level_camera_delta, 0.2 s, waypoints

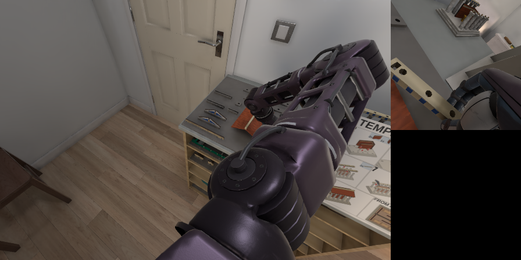R 299 550 435, 0 100 2, 98 0 -21, 17, tips 13 24 105, 20 53 106, 6 53 106, -8 34 53, -18 33 48. Base. Head -56 50. Camera 615, 0 77 64, 100 0 0

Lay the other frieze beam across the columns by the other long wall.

R480487511501480500485t500503499i500498499m500499500r500500500l500500500 B500500500 E501500
